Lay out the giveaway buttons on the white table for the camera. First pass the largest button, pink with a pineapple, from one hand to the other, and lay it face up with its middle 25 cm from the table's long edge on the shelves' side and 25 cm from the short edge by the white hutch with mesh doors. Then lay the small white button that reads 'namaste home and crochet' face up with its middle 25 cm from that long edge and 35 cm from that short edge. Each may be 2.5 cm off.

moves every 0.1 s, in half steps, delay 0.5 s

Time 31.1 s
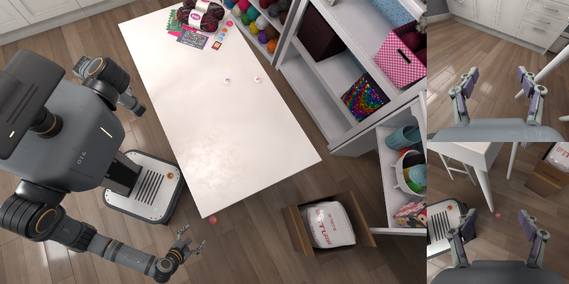C571 R480792242544574550575500434085e381736243 L365803433434535566564481574080e374708401

R497558499e498558501 L500556500e500558500
R499556498e498558501 L500554500e498556501
R500558500e500558500 L500558500e500558500
R500558500e500558500 L500558500e500558500
R500558500e500558500 L500558500e499558498
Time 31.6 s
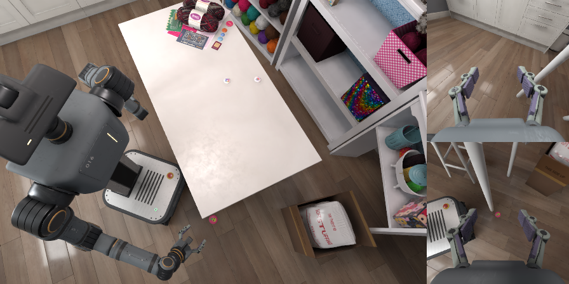C571 R481803242544574550575500434085e381747243 L365814433434535566564481574080e374719401

R500556500e500558500 L500556500e498556501
R500554500e498558501 L500554500e498556501
R500556500e500558500 L500556500e500558500
R500556500e498558501 L500556500e500558500
R500558500e500558500 L500560500e499560498
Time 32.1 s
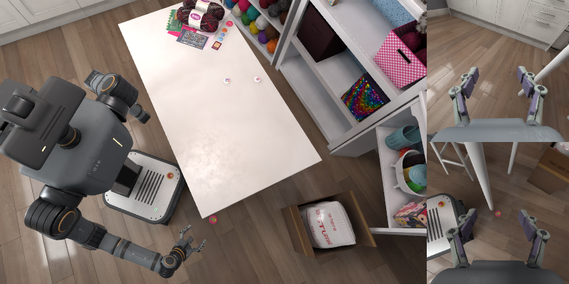C571 R480815242544574550575500434085e381758243 L365825433434535566564481574080e374730401

R500556500e498558501 L499556498e497558499
R500556500e498558501 L499558498e499558498
R500558500e498558501 L500556500e499558498
R498558501e500558500 L498558501e499558498
R500558500e500558500 L500558500e500558500
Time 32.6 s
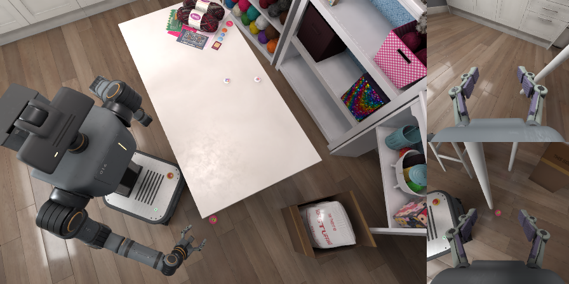C571 R481826242544574550575500434085e381770243 L365836434434534566564481574080e374741401

R500556500e498558501 L500556500e498556501
R500556500e500558500 L500556500e498558501
R500556500e498558501 L500556500e498556501
R500554500e498558501 L500556500e498556501
R500558500e498558501 L500558500e500558500
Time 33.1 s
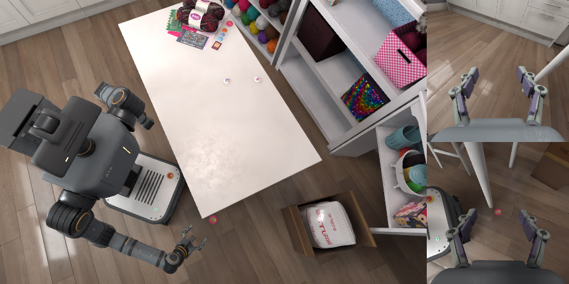C571 R481837242544574550575500434085e381781243 L365848433434534566564481574080e374753401

R499556498e498558501 L500556500e498556501
R499556498e498558501 L500556500e498558501
R499552498e497558499 L500554500e498554501
R500548500e497558499 L500548500e497550503
R498542501e496554499 L498540501e496544506
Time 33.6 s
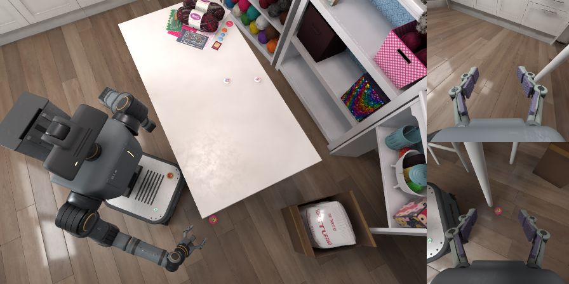C571 R481848242544574550575500434085e381792243 L365859433434535566564481574080e374764401

R498532501e497542499 L498532501e496534506
R498524501e497530499 L500524500e499526503
R500514500
hold
hold
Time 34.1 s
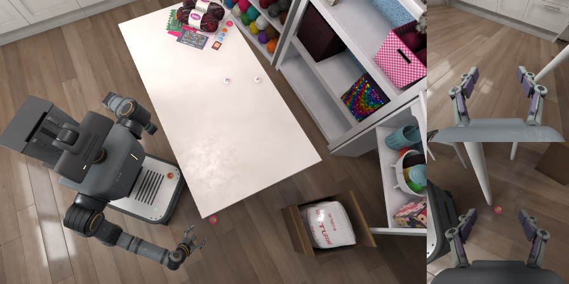C571 R481858242544574550575500434085e381803242 L365869433434535566564481574080e374774401

hold
hold
R500504500 L498504501
R500510500e498512501 L498512501e499512498
R500522500e498522501 L500522500e499522498
